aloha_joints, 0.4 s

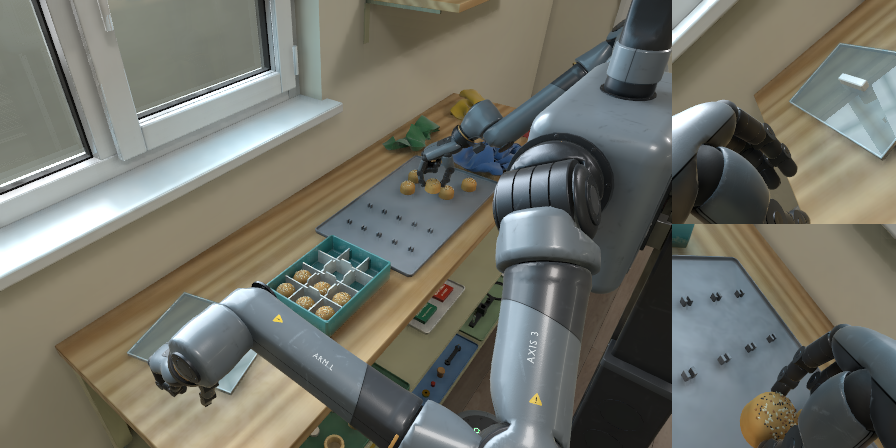R joints 38 95 -81 121 30 -16 53, 484 -315 102, 1 0 -100, 90 43 1, 21, tips 16 21 123, 26 72 125, 6 44 69, -13 40 61. L joints -29 48 29 118 60 -65 -5, 399 540 168, 0 0 -100, -100 0 0, 29, tips 17 -24 123, 26 -70 125, 6 -70 124, -13 -40 67. Torso joints 714. Base. Camera -57 740 801, 52 -62 -59, -77 -64 -1
[-0.510, 0.840, 0.513, 2.051, 1.052, -1.126, -0.090, 0.30, 0.017, -0.024, 0.123, 0.026, -0.070, 0.125, 0.006, -0.070, 0.124, -0.013, -0.040, 0.067, 0.667, 1.657, -1.414, 2.108, 0.526, -0.283, 0.927, 0.22, 0.016, 0.021, 0.123, 0.026, 0.072, 0.125, 0.006, 0.044, 0.069, -0.013, 0.040, 0.061, 0.714, 0.000, 0.000, 0.000]

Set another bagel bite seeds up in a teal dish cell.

[-0.510, 0.840, 0.516, 2.052, 1.054, -1.127, -0.090, 0.31, 0.017, -0.024, 0.123, 0.026, -0.070, 0.124, 0.006, -0.069, 0.124, -0.013, -0.040, 0.067, 0.680, 1.513, -1.373, 2.237, 0.414, -0.497, 1.000, 0.06, 0.018, 0.031, 0.122, 0.025, 0.061, 0.123, 0.006, 0.044, 0.066, -0.013, 0.041, 0.059, 0.713, 0.000, 0.000, 0.000]
